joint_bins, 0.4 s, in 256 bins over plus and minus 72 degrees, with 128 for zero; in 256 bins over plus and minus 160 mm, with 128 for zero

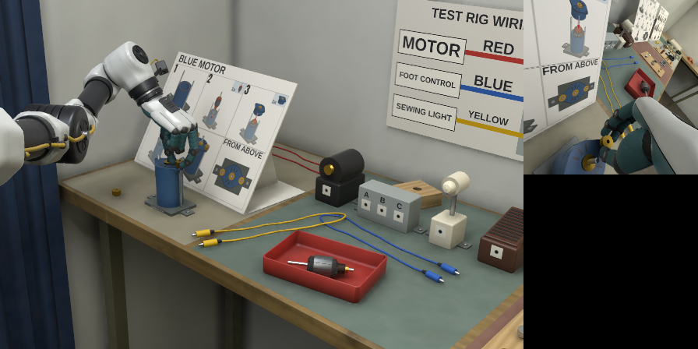R joints 71 -1 30 -37 -108 100, 625 -325 978, 0 0 -100, -31 -95 0, 11, tips 13 33 124, 24 59 125, 6 59 125, -10 42 56, -22 42 51. Torso joints 329. Base. Camera -664 -590 1477, 92 7 -38, 8 -100 2

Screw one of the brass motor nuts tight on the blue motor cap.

124 128 136 127 128 120 37 124 116 131 129 134 129 128 135 130 128 128 128 128 128 128 128 128 128 128
